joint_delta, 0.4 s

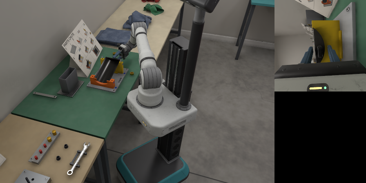R joints 112 71 67 50 107 -64, 12 -542 96, 92 33 -20, -16 -14 -98, 44. Torso joints 577. Base. Camera 688 864 1134, -40 -64 -66, -85 53 0

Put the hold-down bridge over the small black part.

R503456470459473523503 B500500500
